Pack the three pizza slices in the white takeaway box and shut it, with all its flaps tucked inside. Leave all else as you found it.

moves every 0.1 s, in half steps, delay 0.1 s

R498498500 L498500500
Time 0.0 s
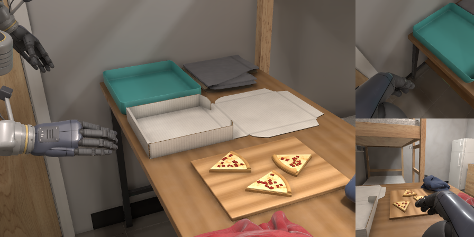C527 R444619446539569561592463484096t515488623i521606624m504606625r487607622l472604602e327620418 L385609556547578459495456410096t515512623i521394624m504394625r487393622l472396602e383575484

hold
Ri501500500r500489501l500498501
Ri502500500m501500500r500458494l502476507
Rm502500500r502437467l506446496
Rm502500500r503449447l507439468
Ri501500500r502476456l505461455
Rr501496479l501489465
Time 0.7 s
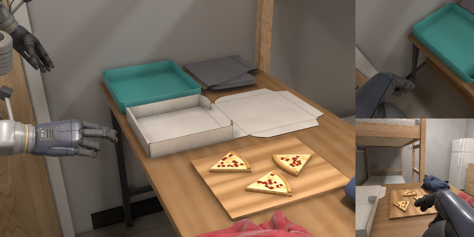C527 R444619446539569561592463484096t515488623i523606624m506606625r489543591l477550598e327620418 L385609556547578459495456410096t515512623i521394624m504394625r487393622l472396602e383575484

Rl500501483
Rr500500498
Rr500501496l501500497 Lm500502500
Li498500500m500519499r500511501l500502501
Rr500500498 Li496500500m500544485r500542494l502524507
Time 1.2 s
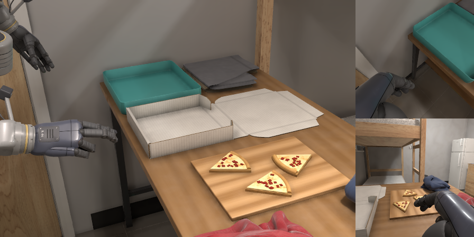C527 R444619446539569561592463484096t515488623i524605624m506606625r490540569l478539561e327620418 L385609556547578459495456410096t515512623i521394624m504394625r487393622l472396602e383575484

Rr500500499 Li495500500m502555462r502564467l506554496
Lm502542456r503551448l507561468
Li498500500m502518468r502524456l504538454
Lr501504479l502512463
Lm500501494l500500483
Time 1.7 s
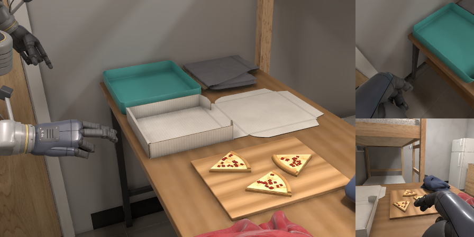C527 R444619446539569561592463484096t515488623i524605624m506606625r490540566l479539560e327620418 L385609556547578459495456410071t515512623i516396624m506456582r490460575l478462577e383575484

Lm500500496r500499495l501500494
L498498502502500500500
L505492513505502497500r500500498
L515482531515506494500r500500499
L526470551525512492500e507524529
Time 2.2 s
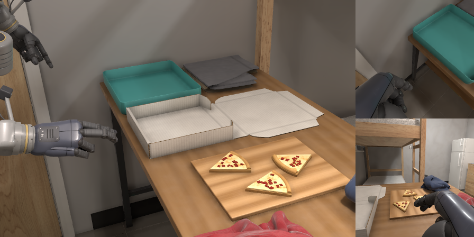C527 R444619446539569561592463484096t515488623i524605624m506606625r490540566l479539560e327620418 L385608558547579460494458409072t515512623i516394624m506456575r490460567l479461559e383576484

L536458568535516490500e506536542
R498500500 L543446578544520488500e503540551
L548434585553524488500e501544559
L553426586557530491500e499550568
L560426581563534496500e489554576
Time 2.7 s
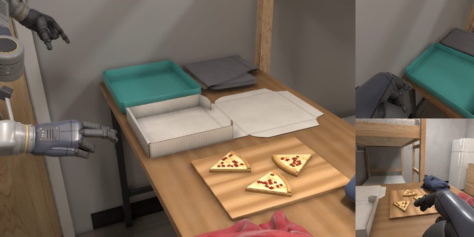C527 R444619446539569561592463484096t515488623i524605624m506606625r490540566l479539560e327620418 L396596577549585481476493403072t515512623i516394624m506456575r490460567l479461559e384584497

L563430570564538500500e479558579
L568442554563544504500e469560581
L569460540559548507500e459560581
L569486525554548510500e450560575
L567514513546548512500e442558569
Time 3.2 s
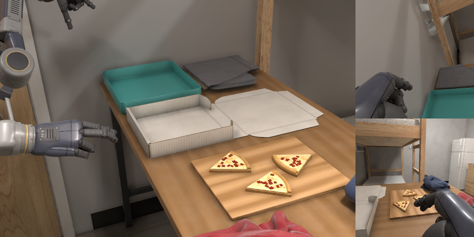C527 R444619446539569561592463484096t515488623i524605624m506606625r490540566l479539560e327620418 L414580596545588513441541431072t515512623i516394624m506456575r490460567l479461559e378599519

L560540501536550514500e436554562
L551562490528548514500e432548553
L540580485520544514500e429544541
L528592479511540512500e433538532
L517594476502536510500e437530523
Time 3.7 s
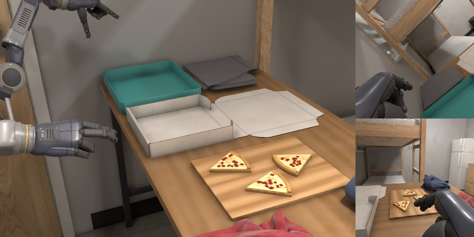C527 R444619446539569561592463484096t515488623i524605624m506606625r490540566l479539560e327620418 L429592596541589521413545478072t515512623i516394624m506456575r490460567l479461559e361612534

L508590473498530509500e444524517
L502578475497524507500e453520511
L499566478495518503500e463516507
L496548482494514501500e472510502
L495530487496508501500e484506502
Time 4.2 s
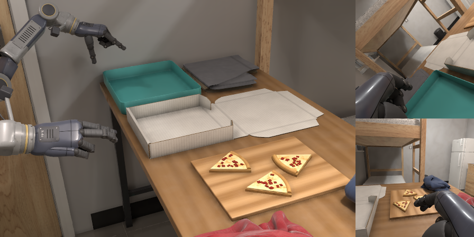C527 R444619446539569561592463484096t515488623i524605624m506606625r490540566l479539560e327620418 L432615590538592510407538501072t515512623i516394624m506456575r490460567l479461559e347619538

L498514492
hold
hold
hold
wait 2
L496496499
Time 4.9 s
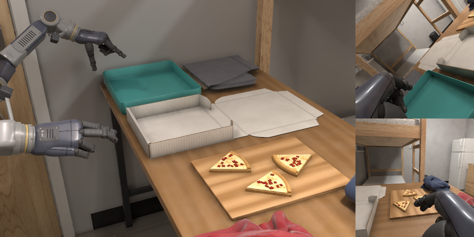C527 R444619446539569561592463484096t515488623i524605624m506606625r490540566l479539560e327620418 L431620588538592507407538504072t515512623i516394624m506456575r490460567l479461559e345620538

hold
hold
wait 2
R502504502493496497500
R507508505485488495500
R514514507475480491500
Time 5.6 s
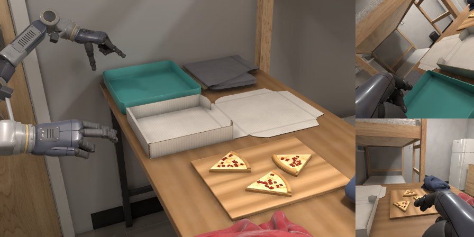C527 R444619446539570560591462485096t515488623i524605624m506606625r490540566l479539560e328620418 L431619588538592507407538504072t515512623i516394624m506456575r490460566l479461559e345620538

R521516510468474487500e546518506
R524518515461466484500e556520512
R526516517459462481500
R528510516458460479500
R528506514460462476500
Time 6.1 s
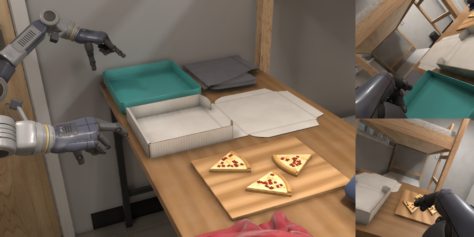C527 R449624449534581548586453518096t515488623i524605624m506606625r490540566l479539560e340625419 L431619588538592507407538504072t515512623i516394624m506456575r490460567l479461559e345620538

R525502513466464475500
R521498512472468478500
R516494509480476484500
R509496504488486491500
R502498502495494495500
